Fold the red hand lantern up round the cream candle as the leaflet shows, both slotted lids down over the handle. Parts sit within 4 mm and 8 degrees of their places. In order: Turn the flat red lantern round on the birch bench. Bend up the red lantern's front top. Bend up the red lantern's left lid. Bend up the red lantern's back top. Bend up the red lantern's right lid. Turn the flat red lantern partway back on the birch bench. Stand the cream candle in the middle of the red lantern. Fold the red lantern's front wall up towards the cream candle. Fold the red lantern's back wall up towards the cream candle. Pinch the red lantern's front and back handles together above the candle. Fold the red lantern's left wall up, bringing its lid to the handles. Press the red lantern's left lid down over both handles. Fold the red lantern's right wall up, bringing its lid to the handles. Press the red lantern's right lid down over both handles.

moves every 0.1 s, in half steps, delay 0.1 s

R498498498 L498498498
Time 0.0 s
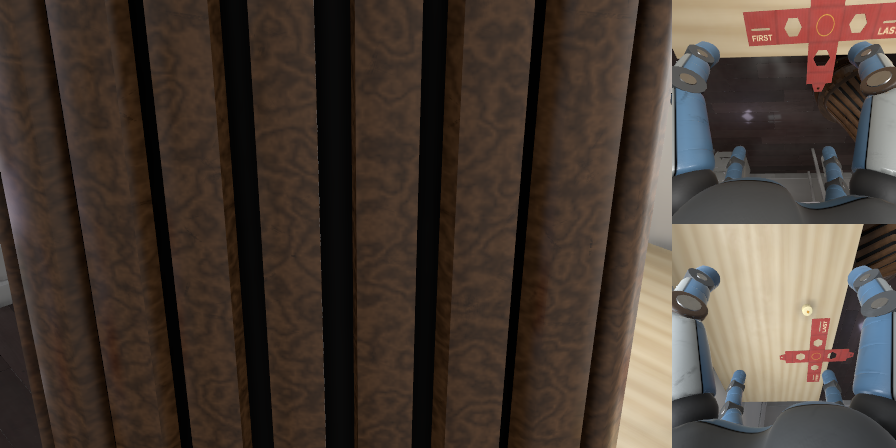C525 R595604526500600500401500511195t500390679i609500679m500609679r391500679e659503448 L478620565500600500599500489196t500610679i610500679m500390679r390500679e402558493

B501502498
B502508494
B504515487
B507523481
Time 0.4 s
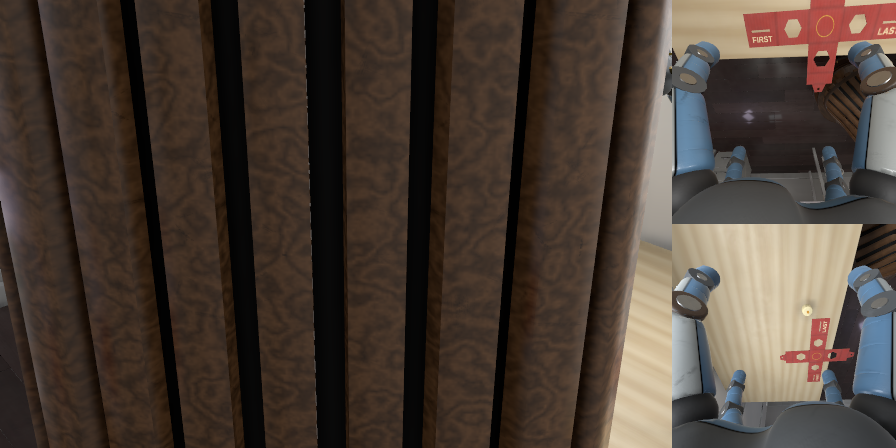C525 R596604525500600500401500513195t500390679i609500679m500609679r391500679e657503446 L479619566499600500599501487196t500610679i610500679m500390679r390500679e401558497

B509530475
B511537469
L496500498 B513543464
B515549459
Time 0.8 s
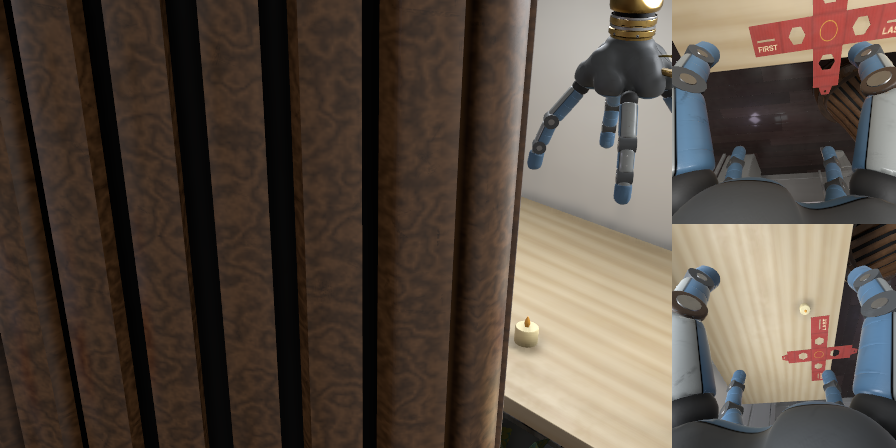C525 R592604522500600500403500522195t500390679i609500679m500609679r391500679e647503439 L480620574500600500597500478196t500610679i610500679m500390679r390500679e396558512

B517553455
B518557451
B520561449
B521564446
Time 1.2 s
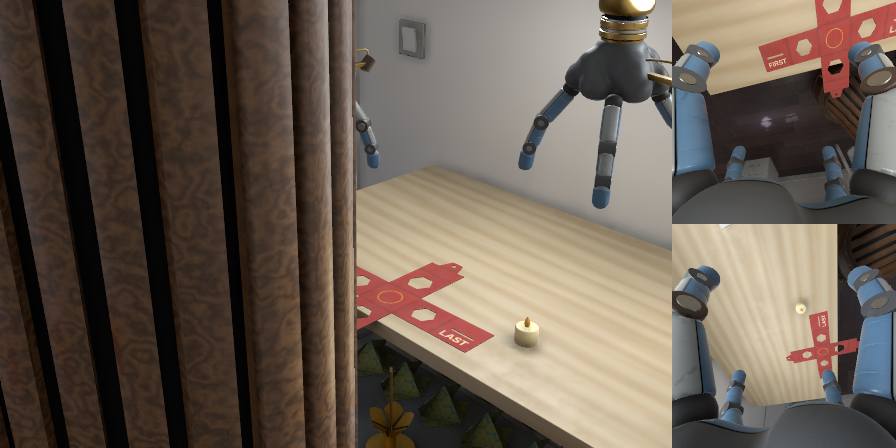C525 R587604518500600500407500536195t500390679i609500679m500609679r391500679e629503427 L484620586500600500593500464196t500610679i610500679m500390679r390500679e392558537

B521565444
B521566444
B522566444
B522566444
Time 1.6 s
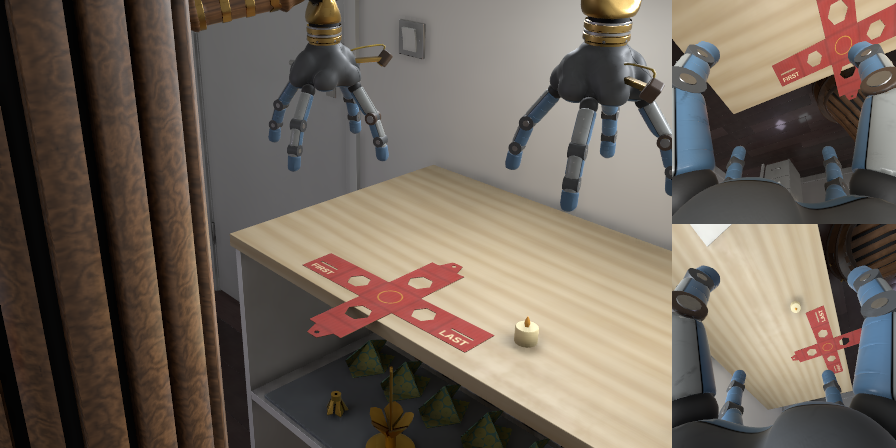C525 R581604514500600500415500552195t500390679i609500679m500609679r391500679e606503417 L491620599500600500585500448196t500610679i610500679m500390679r390500679e392558566

B521564445
B520562448
B519558451
B517554454
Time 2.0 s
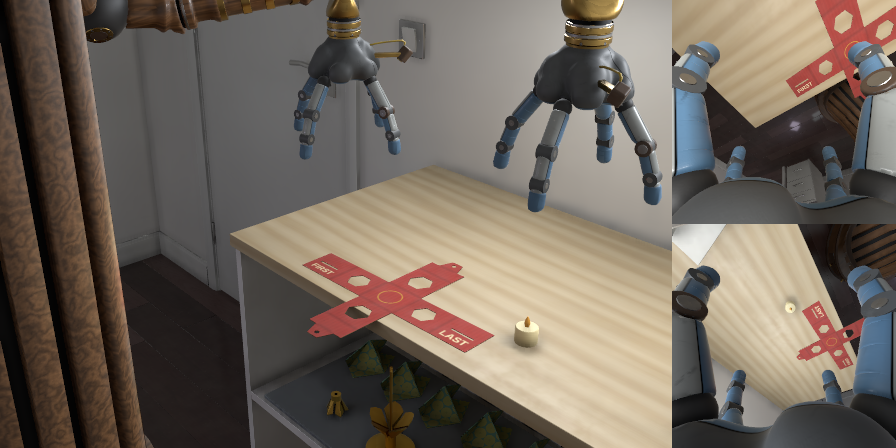C525 R574604512500600500424500565195t500390679i609500679m500609679r391500679e584503412 L499620610500600500576500435196t500610679i610500679m500390679r390500679e396558594

B515549457
B514544462
B512539468
B509532473
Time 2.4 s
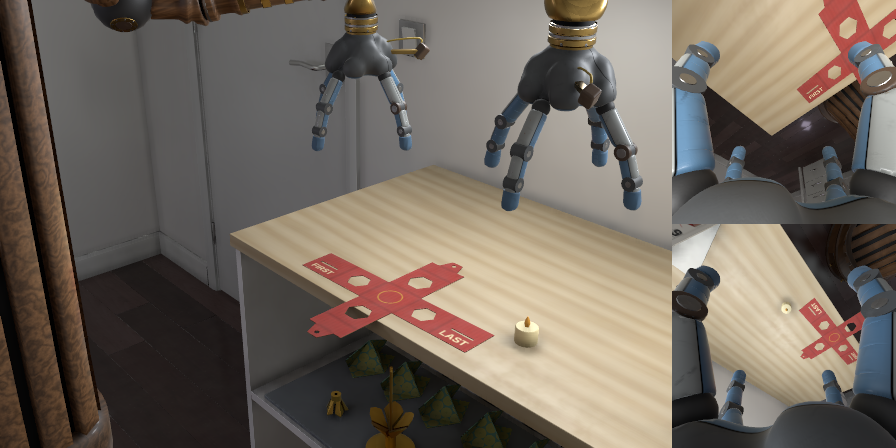C525 R569604511500600500432500574195t500390679i609500679m500609679r391500679e567503410 L507620617500600500568500426196t500610679i610500679m500390679r390500679e402558613

B507525479
B505517485
B503510492
hold
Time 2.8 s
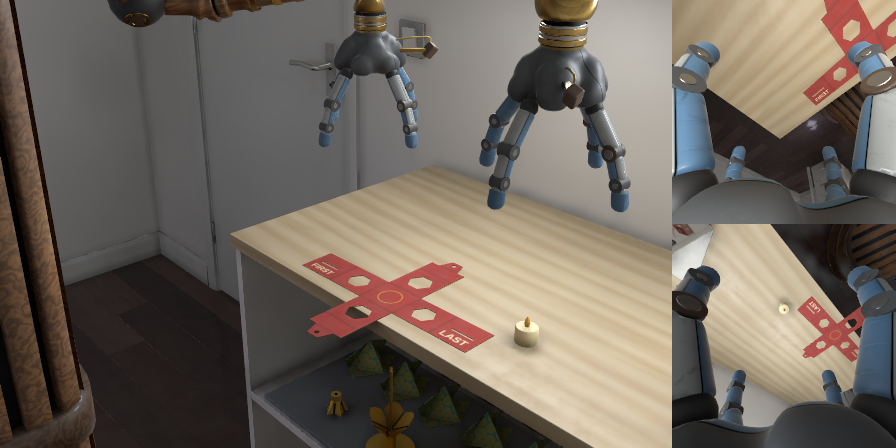C525 R567604511500600500436500577195t500390679i609500679m500609679r391500679e560503410 L510620620500600500564500423196t500610679i610500679m500390679r390500679e405558621

hold
hold
hold
hold
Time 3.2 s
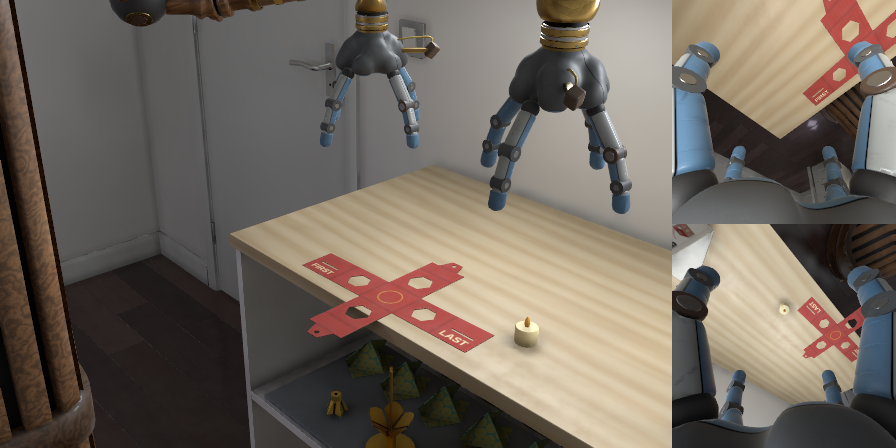C525 R567604510500600500436500577195t500390679i609500679m500609679r391500679e560503410 L510620619500600500564500423196t500610679i610500679m500390679r390500679e405558621

hold
hold
hold
Re503504506 Le506502501
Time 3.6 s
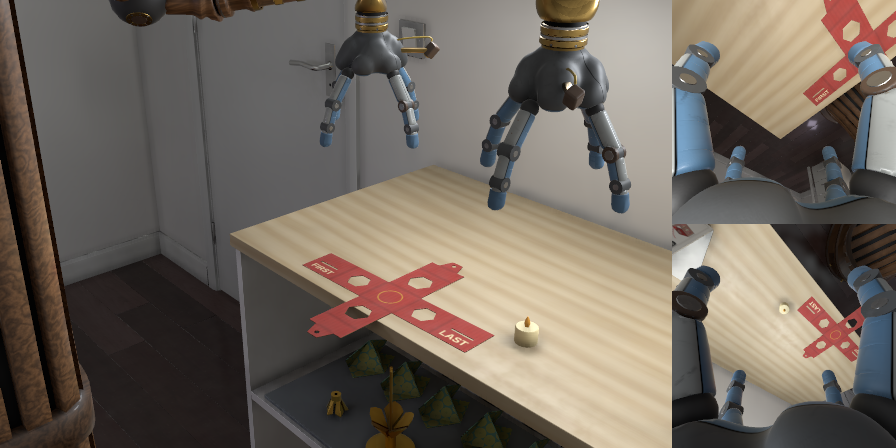C525 R567604510500600500436500577195t500390679i609500679m500609679r391500679e560503410 L510620620500600500564500423196t500610679i610500679m500390679r390500679e405558621

R498496498e502508504 Le508506503
Re502510504 Le509508505
Re503510506 L496496500e509510505
Re503512506 Le509514505
